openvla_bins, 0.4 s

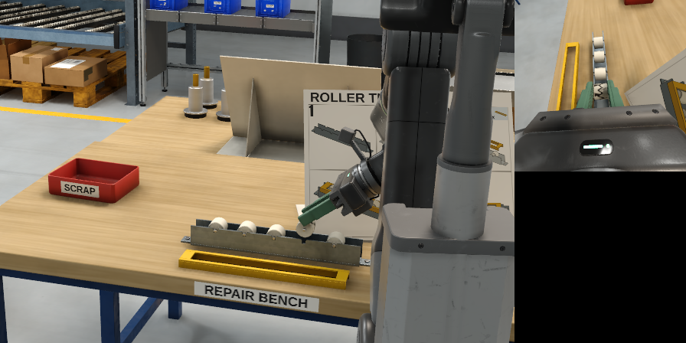R 93 79 1555, -78 50 37, 24 -31 92, 26. Base. Camera 1520, 3 -94 -33

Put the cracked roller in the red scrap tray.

81 93 132 127 138 131 0 128 128 128
